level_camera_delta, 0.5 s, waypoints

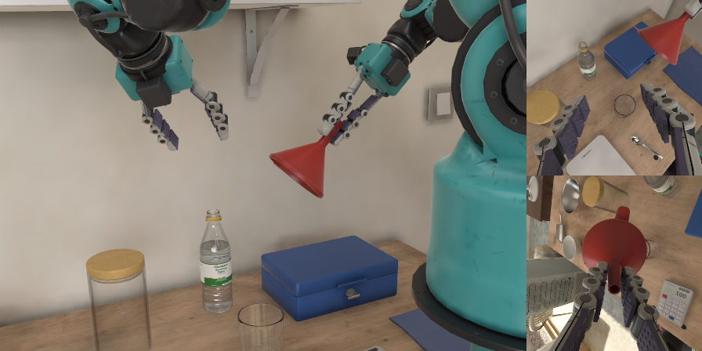R 116 176 937, -65 72 -25, 65 69 33, 16. L -101 147 785, 25 72 65, 97 -21 -14, 65. Camera 570, -1 26 97, 100 2 0

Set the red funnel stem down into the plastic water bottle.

R445470520481500549484 L505500530539523495483
